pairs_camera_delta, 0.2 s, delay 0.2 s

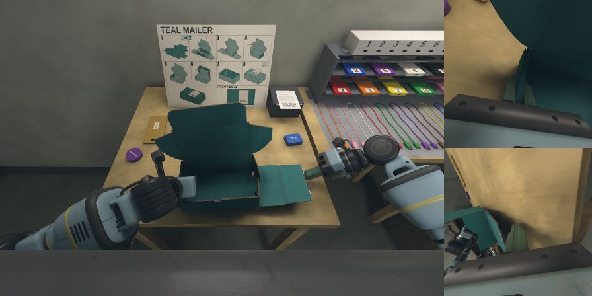R 246 91 591, -77 40 50, 64 47 61, 0. L -112 102 578, 10 2 100, 99 -10 -10, 9. Base. Head 0 52. Camera 1381, 0 -62 -78

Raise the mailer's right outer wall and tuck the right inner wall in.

R: position x=-61 y=-1 z=-2 rotation rx=+0.0 ry=-1.1 rz=+0.9 | L: position x=+1 y=+2 z=+4 rotation rx=+0.5 ry=-3.3 rz=+2.6 grip=-2 | base forward=+0 left=+0 turn_left=+0.0 | head pan=+0.2 tilt=+0.0
